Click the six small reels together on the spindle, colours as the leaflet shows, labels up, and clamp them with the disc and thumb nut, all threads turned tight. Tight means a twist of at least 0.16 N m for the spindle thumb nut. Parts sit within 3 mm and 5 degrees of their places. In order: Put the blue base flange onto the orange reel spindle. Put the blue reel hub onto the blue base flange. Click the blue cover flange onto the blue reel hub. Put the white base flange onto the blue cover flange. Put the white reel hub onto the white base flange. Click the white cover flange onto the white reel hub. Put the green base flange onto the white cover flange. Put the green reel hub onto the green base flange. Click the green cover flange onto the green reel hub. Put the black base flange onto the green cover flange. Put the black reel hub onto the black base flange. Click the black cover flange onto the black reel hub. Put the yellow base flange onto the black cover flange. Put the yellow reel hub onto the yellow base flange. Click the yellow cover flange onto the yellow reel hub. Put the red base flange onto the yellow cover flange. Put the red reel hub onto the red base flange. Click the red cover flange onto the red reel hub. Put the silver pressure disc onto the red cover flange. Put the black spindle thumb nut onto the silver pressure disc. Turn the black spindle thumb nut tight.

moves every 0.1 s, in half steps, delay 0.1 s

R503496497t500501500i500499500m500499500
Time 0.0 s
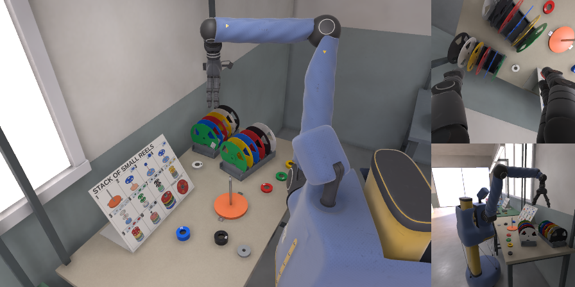C535 R495665586500600500486500401152t500408677i515590678m485590678e599585545

Rt500509500i500491500m500491500
R501494496t500512500i500488500m500488500e495496494
Rt500511499i500489499m500489499e496494493
Rt500508499i500490499m500490499
Rt500506500i500489500m500489500
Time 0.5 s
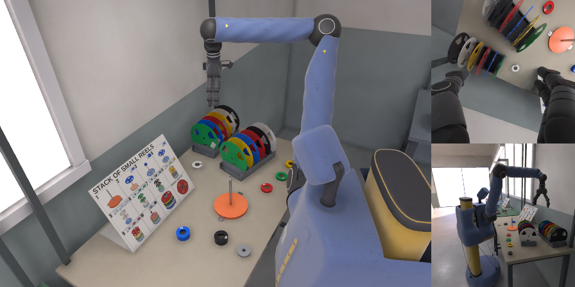C535 R495664586501600500486500401135t500420677i515578678m485578678e598584544

Rt500506500i500488500m500488500
Rt500506500i500488500m500488500
Rt500507500i500488500m500488500
Rt500508500i500488500m500488500
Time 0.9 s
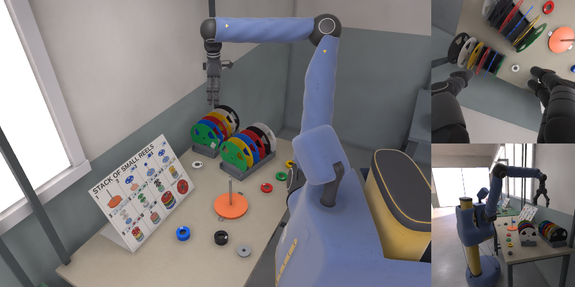C535 R495664586500600500486500401112t500429677i515563678m485563678e598584543

R504494495t500509500i500488500m500488500
R504492495t500509500i500488500m500488500
Rt500509500i500488500m500488500
Rt500510500i500488500m500488500
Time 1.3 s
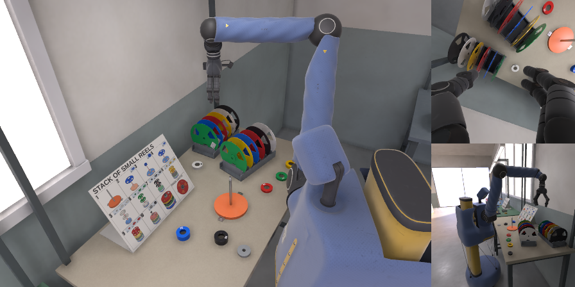C535 R495664586501600500486500401087t500439677i515549678m485549678e599583543

Rt500510500i500488500m500488500
Rt500511500i500488500m500488500
Rt500512500i500488500m500488500
Rt500512500i500488500m500488500 B499501499
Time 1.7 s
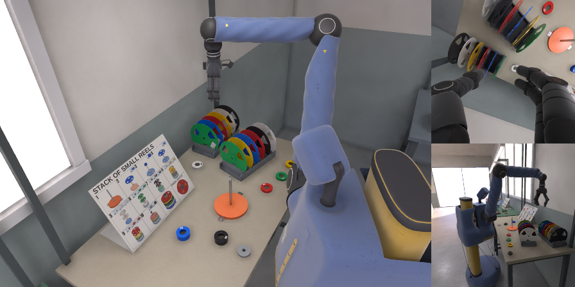C535 R495664586501600500486500401060t500451677i515534678m485534678e598583543

Rt500512500i500488500m500488500 B494504493
Rt500512500i500490500m500490500 B485511483
Rt500513500i500495500m500495500 B475519472
Rt500513500i500496500m500496500 B466526461
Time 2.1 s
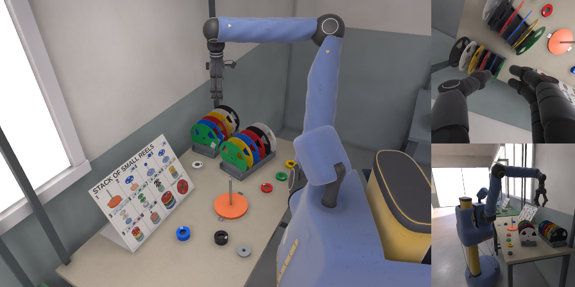C535 R499664586501600500485500401034t500465677i515522678m485522678e604583540

Rt500505500i500499500m500499500 B458532452
Rt500507497i500492498m500492498 B453537446
Rt500505500i500499500m500499500 B450540442
Rt500506498i500496498m500496498 B448542440
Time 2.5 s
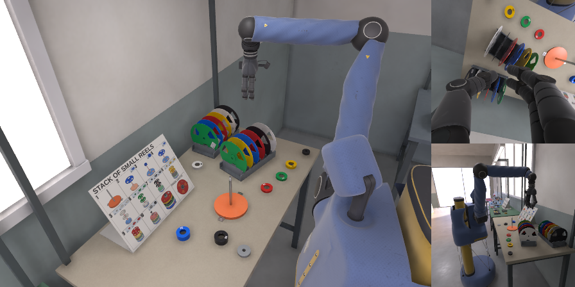C535 R535663581501600500473500404017t500477677i515517678m485517678e636583521

Rt500512496i500492497m500492497 B449541441
Rt500501500i500501500m500501500 B453538444
Rt500497502i500505502m500505502 B458533450
B464527459
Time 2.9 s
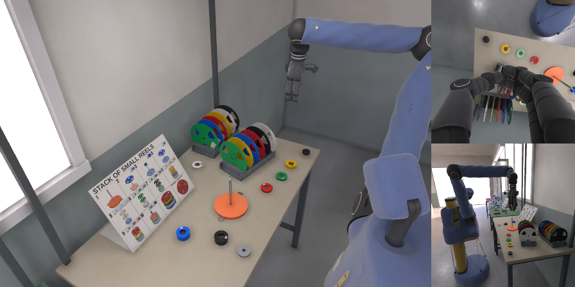C535 R588663564500600500455500411000t500488673i515510676m485510676e672583491

B473520470
Rt500499501 B484512482
hold
hold
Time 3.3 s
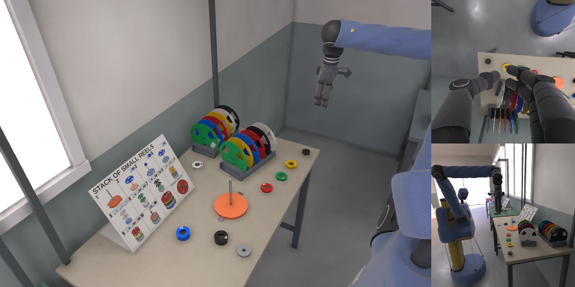C535 R613663553500600500447500415011t500482676i515516678m485516678e690584473

hold
hold
hold
hold
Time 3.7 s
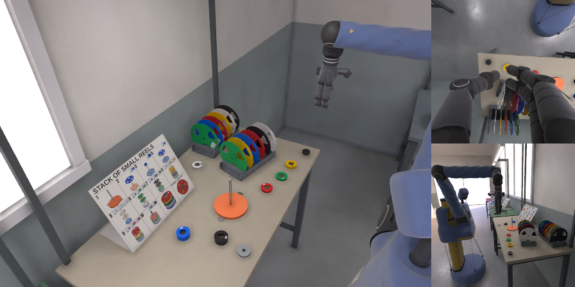C535 R613664554500600500447500415011t500482677i515516678m485516678e690583472

hold
hold
hold
hold
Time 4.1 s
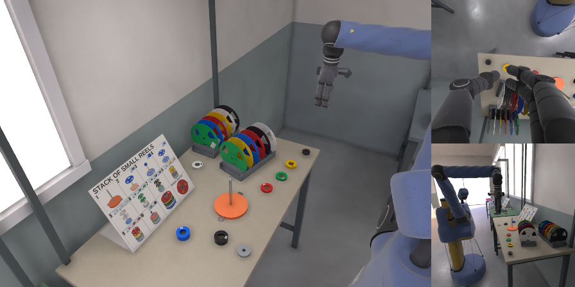C535 R613664553500600500447500415011t500482677i515516678m485516678e690583472

hold
R501494496
R501490496e500496506
R501484498e500488508
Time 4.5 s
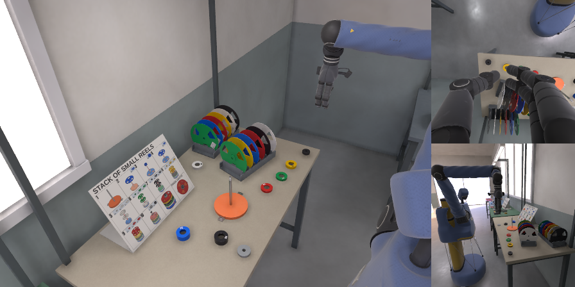C535 R613663554500600500447500415011t500482677i515516678m485516678e690583472

R501476498e500482508
R501470496e500476508
R499464496e500470506
R499456496e500464506
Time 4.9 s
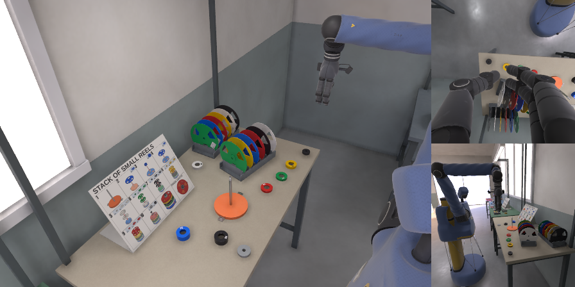C535 R613658554501600500447500415011t500482677i515516678m485516678e690579472

R501452496e498460506
R501446496e495456503
R501446496e493456502
R501452496e496460505
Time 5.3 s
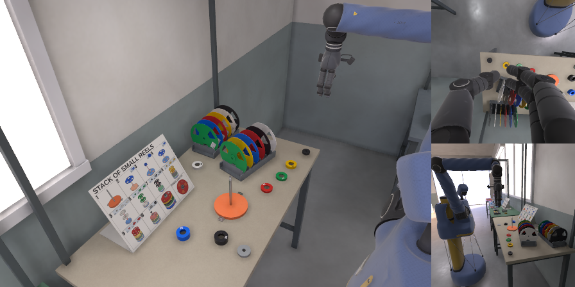C535 R613648554500600500447500415011t500482677i515516678m485516678e689570472

R501454498e498462506
R501458498e500462508
R501454496e500460506
R501454496e500460506
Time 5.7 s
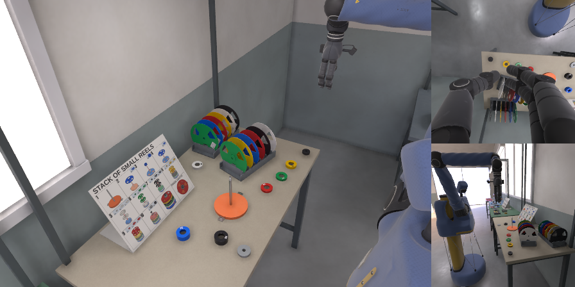C535 R613639554501600500447500415011t500482677i515516678m485516678e689561471

R501454496e500460506
R501456496e500462508
R501456496e500462508
R499454496e498460506
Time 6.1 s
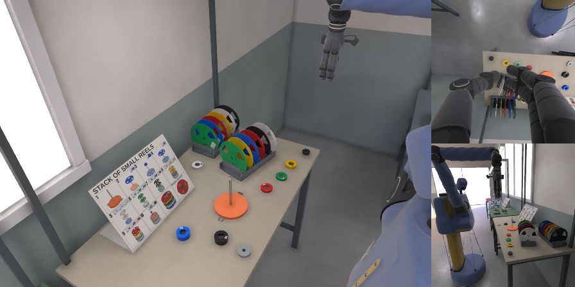C535 R613631554501600500447500415011t500482677i515516678m485516678e689552471

R499454496e500460506
R501452496e500460506
R501454496e500460506
R501456496e500462508
